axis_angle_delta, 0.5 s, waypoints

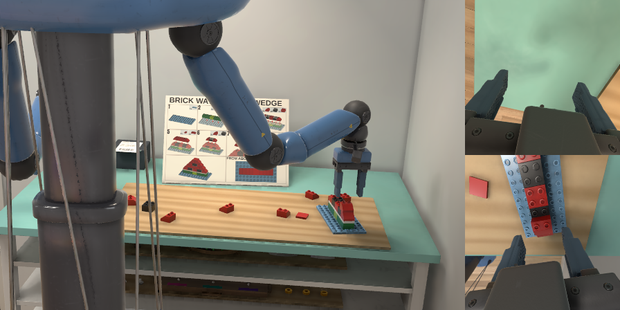R 368 -649 118, 0 0 -100, 8 -100 0, 53. L 508 194 112, 0 0 -100, 0 -100 0, 94. Base. Camera -1308 -228 767, 95 -5 -31, -4 -100 4

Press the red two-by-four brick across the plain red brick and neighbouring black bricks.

right position: 0.0 0.0 0.0
left position: 0.0 0.0 0.0
base: -0.7 -6.1 0.1
